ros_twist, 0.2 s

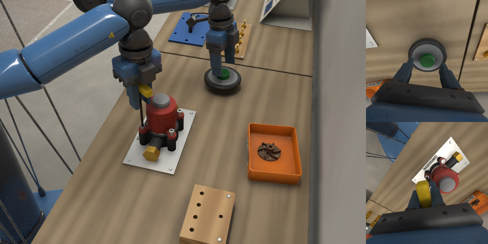R 374 101 150, 0 0 -100, 50 87 0, 22. L 489 412 72, 15 -3 -99, 22 98 0, 66. Base. Camera 692 -474 711, -25 67 -70, 93 36 2

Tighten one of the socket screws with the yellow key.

right_twist: {linear: {x: 0.001, y: 0.002, z: 0.000}, angular: {x: 0.00, y: 0.00, z: -2.04}}
right_gripper: {position: 0.000}
left_twist: {linear: {x: 0.000, y: 0.000, z: 0.000}, angular: {x: 0.00, y: 0.00, z: 0.00}}
left_gripper: {position: 0.066}
cmd_vel: {linear: {x: 0.000, y: 0.000}, angular: {z: 0.00}}
